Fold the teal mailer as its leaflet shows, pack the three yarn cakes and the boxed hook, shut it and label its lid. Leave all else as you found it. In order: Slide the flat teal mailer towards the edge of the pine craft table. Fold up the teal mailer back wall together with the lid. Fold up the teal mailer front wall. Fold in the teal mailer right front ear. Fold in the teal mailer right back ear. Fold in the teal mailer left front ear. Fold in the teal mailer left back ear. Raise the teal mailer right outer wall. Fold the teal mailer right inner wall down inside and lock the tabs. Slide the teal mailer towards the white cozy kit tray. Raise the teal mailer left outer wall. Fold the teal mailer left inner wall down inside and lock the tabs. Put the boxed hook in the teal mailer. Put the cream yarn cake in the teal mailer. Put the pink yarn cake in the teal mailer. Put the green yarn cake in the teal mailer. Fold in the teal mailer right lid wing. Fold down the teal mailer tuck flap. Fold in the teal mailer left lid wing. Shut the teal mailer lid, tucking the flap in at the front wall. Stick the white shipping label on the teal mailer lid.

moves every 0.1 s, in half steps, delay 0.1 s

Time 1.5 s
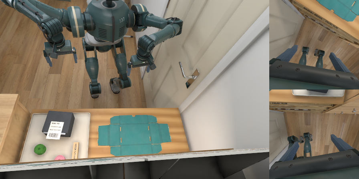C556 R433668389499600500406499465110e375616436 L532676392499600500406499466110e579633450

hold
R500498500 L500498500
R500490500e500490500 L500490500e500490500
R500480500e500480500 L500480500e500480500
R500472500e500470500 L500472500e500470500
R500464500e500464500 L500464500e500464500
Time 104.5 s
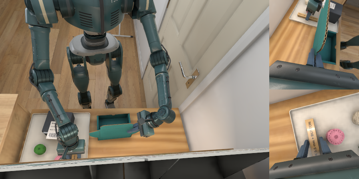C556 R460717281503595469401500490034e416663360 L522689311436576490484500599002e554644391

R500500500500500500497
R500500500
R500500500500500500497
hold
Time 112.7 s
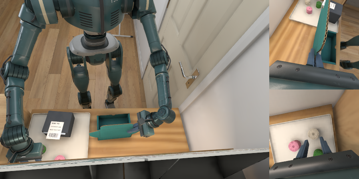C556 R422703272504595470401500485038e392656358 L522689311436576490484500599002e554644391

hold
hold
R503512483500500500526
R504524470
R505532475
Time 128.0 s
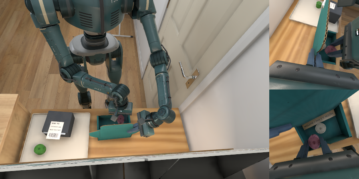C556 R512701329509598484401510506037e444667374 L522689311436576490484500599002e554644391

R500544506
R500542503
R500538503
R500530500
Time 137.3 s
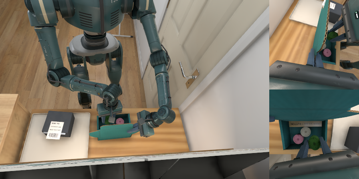C556 R495697325496598482407490465037e433665365 L522689311436576490484500599002e554644391

hold
R499502499
hold
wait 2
R499520507
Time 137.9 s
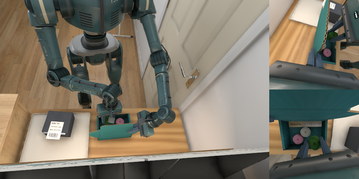C556 R495697325496598482407490465037e433665365 L522689311436576490484500599002e554644391

R499538513
R497546511
R499544504
R499542504
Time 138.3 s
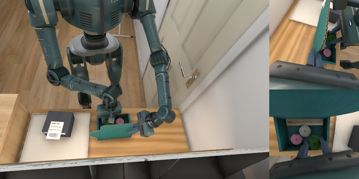C556 R495705327496598482407490465037e431668368 L522689311436576490484500599002e554644391

R500536503
R500530500
R500522500
R500512500
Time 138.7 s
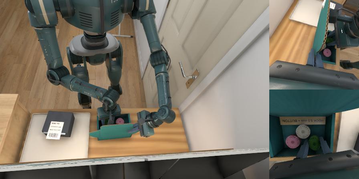C556 R495712327496598482407490465037e431669370 L522689311436576490484500599002e554644391

hold
hold
hold
R500500500500500500511
hold
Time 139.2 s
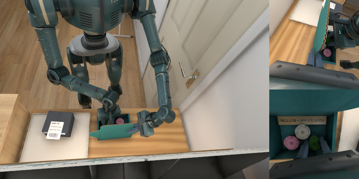C556 R495713327496598482407490465039e431669370 L522689311436576490484500599002e554644391

hold
hold
R500488500
R503468500
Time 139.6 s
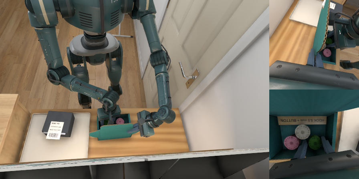C556 R495713327496598482407490465048e431669370 L522689311436576490484500599002e554644391

R506454500e504488484
R507452501
R491450497499490496500
R469442492496472487500
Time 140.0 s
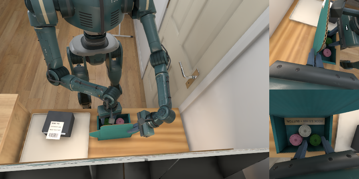C556 R496703327497598482407490464048e430667367 L522689311436576490484500599002e554644391

R453450488491458480500
R450468485490452476500
R449482483490450476500
R450484482491450475500
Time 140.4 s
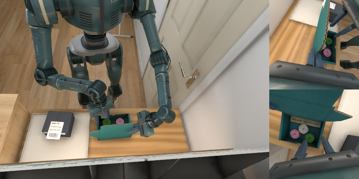C556 R486694324518596478422500437048e409667366 L522689311436576490484500599002e554644391

R453486482491448475500
R455486481490448476500
R456486476490450476500
R459488473490450476500
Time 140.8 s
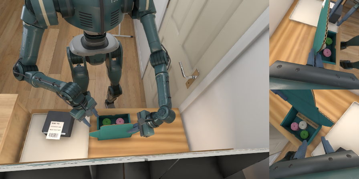C556 R476691320543589483453506412048e389662368 L522689311436576490484500599002e554644391

R464492471490450476500
R470492465491450477500
R480490455493454479500
R491490443493460482500
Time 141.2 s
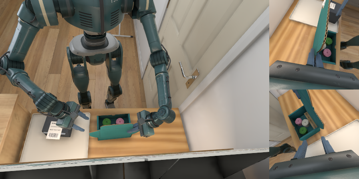C556 R468688313562579497489505401048e382657365 L522689311436576490484500599002e554644391

R505494432493468484500
R519496423494476489500
R538504430496484493500
R559518449497492497500
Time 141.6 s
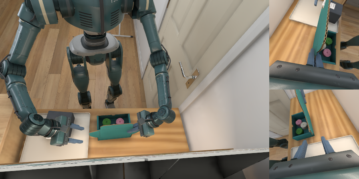C556 R471687298569571509512501401048e395654355 L522689311436576490484500599002e554644391

R554522480499496499500
R524514515
R502506535
R497502542
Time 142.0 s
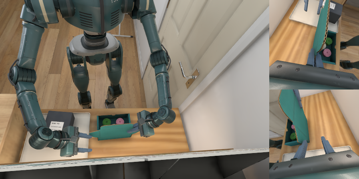C556 R479690296570570511515500401048e400655354 L522689311436576490484500599002e554644391

R505500541
R513500541
R523500534
R533500524
